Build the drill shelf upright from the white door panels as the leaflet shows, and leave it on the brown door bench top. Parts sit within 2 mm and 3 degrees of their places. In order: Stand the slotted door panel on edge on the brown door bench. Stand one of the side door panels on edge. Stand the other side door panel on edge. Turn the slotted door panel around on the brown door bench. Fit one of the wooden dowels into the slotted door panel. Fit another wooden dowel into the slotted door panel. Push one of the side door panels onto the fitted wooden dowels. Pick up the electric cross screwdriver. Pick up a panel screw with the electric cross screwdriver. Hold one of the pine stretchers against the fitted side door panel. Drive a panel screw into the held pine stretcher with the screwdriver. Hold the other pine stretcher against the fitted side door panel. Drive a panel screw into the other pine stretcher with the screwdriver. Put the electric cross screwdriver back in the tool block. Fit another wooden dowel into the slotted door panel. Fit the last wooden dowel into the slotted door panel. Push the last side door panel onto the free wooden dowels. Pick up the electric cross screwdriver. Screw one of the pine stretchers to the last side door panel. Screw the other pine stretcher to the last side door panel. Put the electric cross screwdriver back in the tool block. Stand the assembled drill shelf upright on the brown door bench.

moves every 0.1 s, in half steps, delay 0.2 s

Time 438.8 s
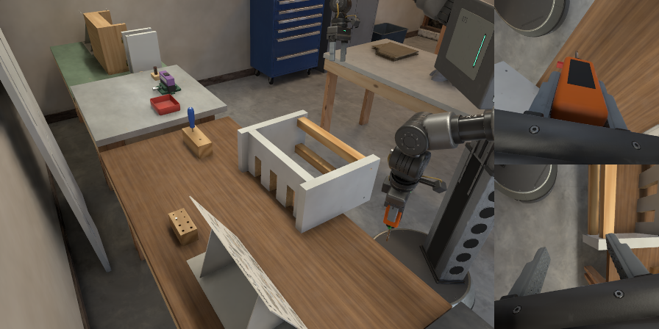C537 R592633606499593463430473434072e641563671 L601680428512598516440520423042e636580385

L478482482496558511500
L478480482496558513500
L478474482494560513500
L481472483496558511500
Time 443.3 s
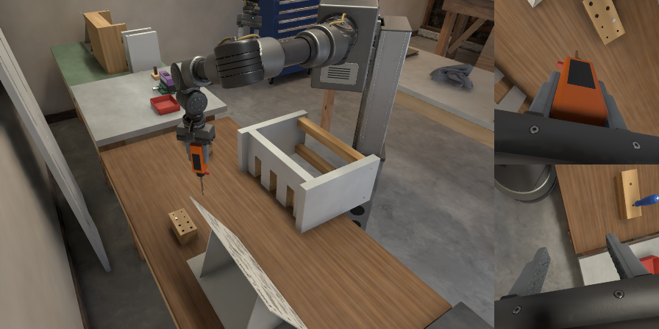C537 R500633663492593464417474451072e561563716 L459670481501600502404500527042e495573439

hold
hold
hold
hold
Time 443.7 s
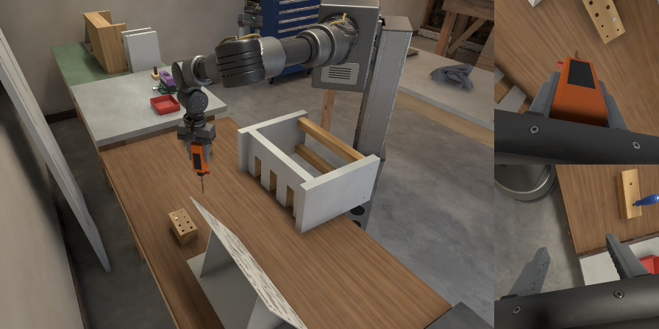C537 R500634664492593464417474451072e562563716 L459670482501600502404500527042e494573439

hold
hold
L491502496
L484504489
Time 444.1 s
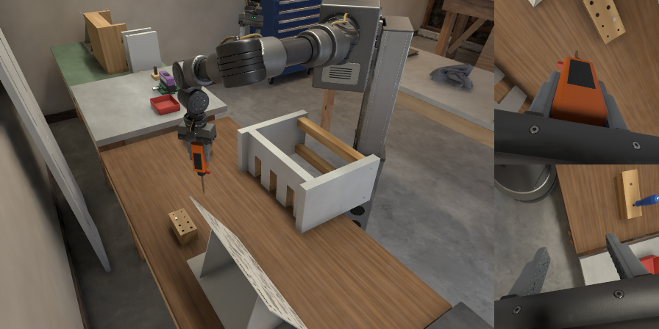C537 R501633663491593464417473451072e562563716 L459669482500600502404500527042e495573439

L472506479
L458510473
L445514466
L436518461
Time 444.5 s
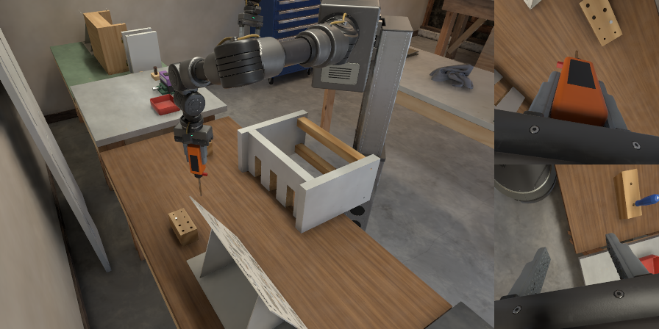C537 R501633663491593464417473451072e562563716 L456670480501600502404500527042e494574440

L433520458
L440522461
L453522468
L465524478
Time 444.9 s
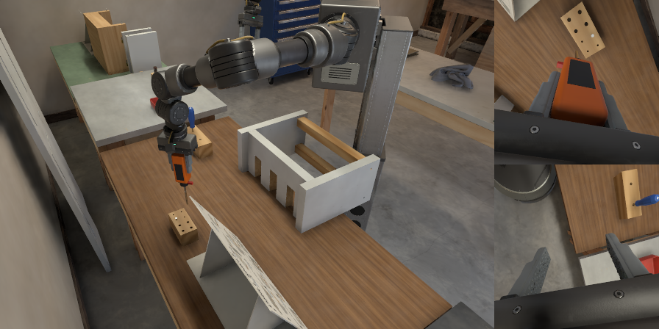C537 R500633663491593464417473451072e562563716 L443674472501600502404500527042e490576444

L479522488498500500500
L491520494
L498514498
L500510500
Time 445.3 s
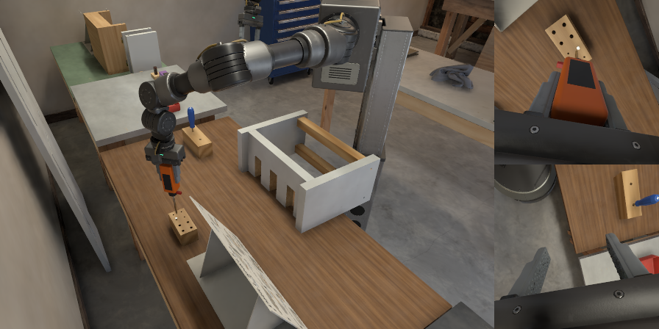C537 R501633663491593464417473451072e562563716 L436679467501600502404500527042e486580449

hold
hold
hold
L502500502
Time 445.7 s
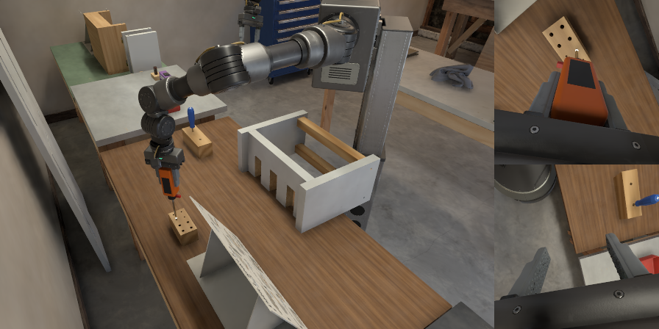C537 R500633663491593464417473451072e562563716 L435682467501600501404500527042e485581450

hold
L502504502
L502504502500500502500
L502506502
L502504500
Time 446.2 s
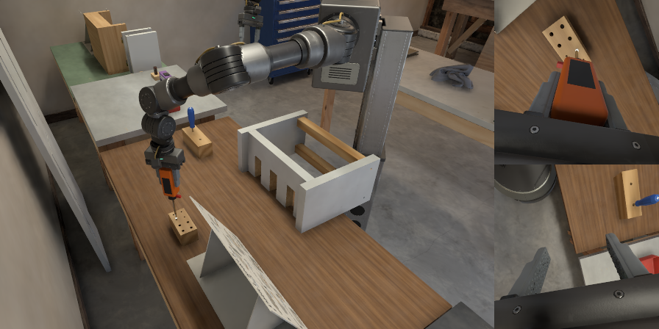C537 R500633663491593464417473451072e562563716 L435683467501600501404500527042e485581450

L502506500
L500504500
hold
L500504500
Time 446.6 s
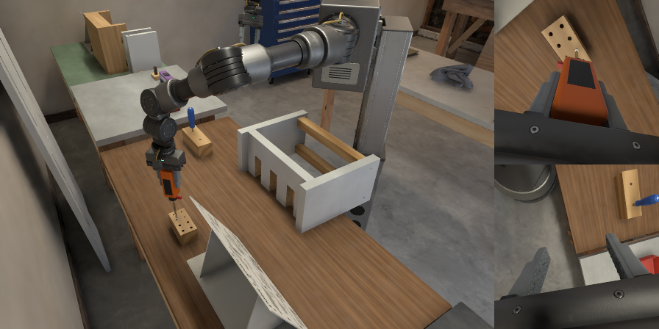C537 R501633663491593464417473451072e562563716 L436684467500600502404500527042e485582449

hold
hold
hold
hold
